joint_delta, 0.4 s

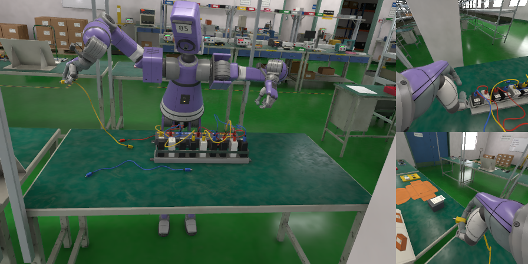R joints 16 134 1 98 -85 101 -12, 388 -550 332, 24 -41 -88, -86 -51 0, 2, tips 18 34 106, 18 57 108, 7 45 63, -10 43 56. L joints 151 101 -102 127 96 -67 45, 408 314 262, 3 -46 -89, -99 -13 4, 9, tips 18 -30 106, 17 -65 108, 6 -43 74, -10 -40 66. Torso joints 411. Base. Camera 1668 -148 692, -90 13 -40, 11 99 7

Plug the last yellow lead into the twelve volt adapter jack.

R528499540504579519520498t500506497i501493496m500500500r500500500 L500500500500500500500501t500500500i500500500m500500500r500500500 B500500500
